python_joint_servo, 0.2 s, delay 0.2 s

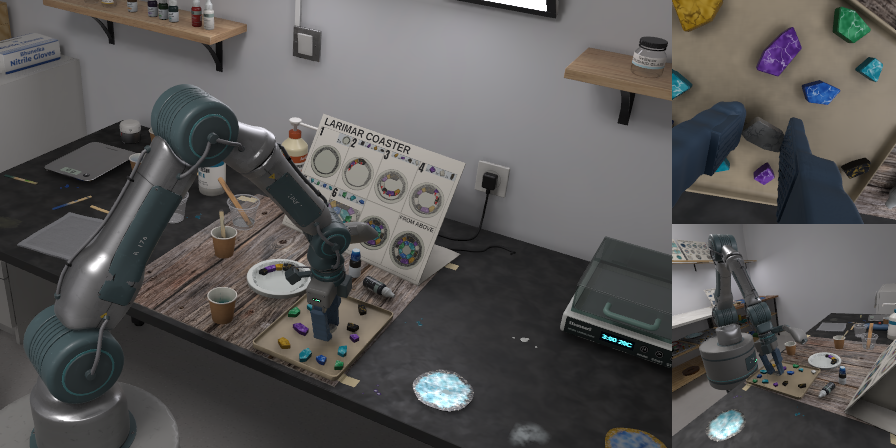R joints 40 28 113 16 28 44, 467 -320 38, 23 -3 -97, 97 -12 23, 32. Torso joints 45. Base. Camera -878 -606 1034, 85 18 -49, 24 -97 5
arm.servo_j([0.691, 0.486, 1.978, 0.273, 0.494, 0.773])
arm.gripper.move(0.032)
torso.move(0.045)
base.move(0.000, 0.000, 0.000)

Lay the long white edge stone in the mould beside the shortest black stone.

arm.servo_j([0.659, 0.516, 1.896, 0.288, 0.643, 0.353])
arm.gripper.move(0.028)
